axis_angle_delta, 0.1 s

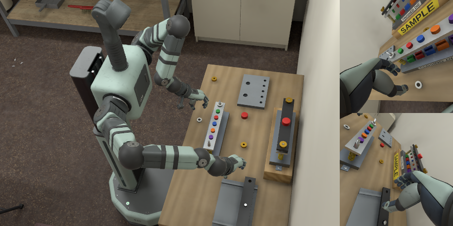R 558 -246 155, -1 0 -100, 50 87 0, 58, tips 13 4 105, 17 74 105, 3 75 106, -10 75 102. L 346 74 106, 0 -1 -100, -86 -50 0, 36, tips 12 -15 104, 20 -64 105, 6 -63 105, -8 -34 55. Base. Camera 685 -955 1461, -27 56 -78, 95 28 -13

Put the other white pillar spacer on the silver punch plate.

right position: 0.0 0.0 0.0; rotation: -0.87 -0.50 -0.02 0.1; gripper: 5.9; thumb: 0.0 0.0 0.0; index: 0.0 0.0 0.0; middle: 0.0 0.0 0.0; ring: 0.0 0.0 0.0
left position: -0.8 -0.2 -4.2; rotation: -0.94 0.32 0.09 0.2; gripper: 3.7; thumb: 0.0 0.0 0.0; index: 0.0 0.0 0.0; middle: 0.0 0.0 0.0; ring: 0.0 0.0 0.0
base: 0.0 0.0 0.0
